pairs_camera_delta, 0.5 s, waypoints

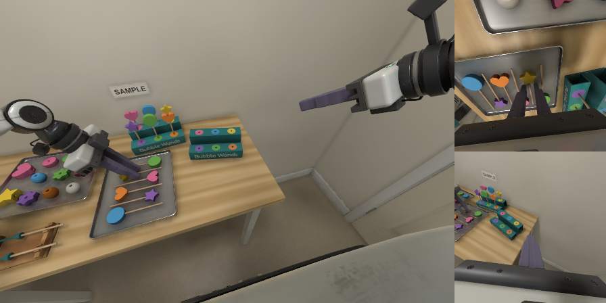R 194 -115 383, -45 -2 89, 81 -44 39, 0. L -303 66 512, 39 52 76, -30 -71 64, 20. Base. Camera 445, 0 -67 -74

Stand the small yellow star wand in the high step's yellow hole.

R: grip=+1 | L: position x=+0 y=-3 z=-3 rotation rx=+0.1 ry=-0.4 rz=-0.3 grip=-20 | base forward=+0 left=+0 turn_left=+0.0
